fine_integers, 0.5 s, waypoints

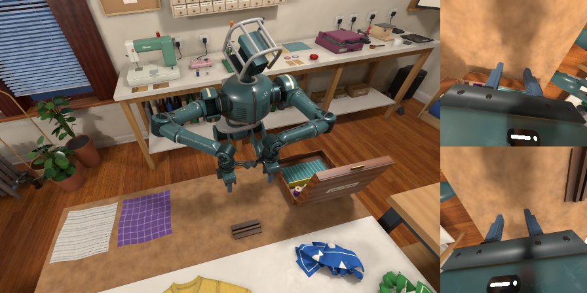R 445 -227 92, 0 0 -100, 100 0 0, 44. L 442 -37 89, 0 1 -100, -100 0 0, 43. Base. Camera 981 -345 864, -71 13 -69, 23 97 -6
44487,-22708,9237,-22193,-22235,-71,4352,44173,-3710,8897,-22116,22215,154,4339,0,0,0

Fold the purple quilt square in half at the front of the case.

44479,-22736,9226,-22193,-22233,-76,4353,44170,-3716,8899,-22113,22215,157,4339,0,-4963,1
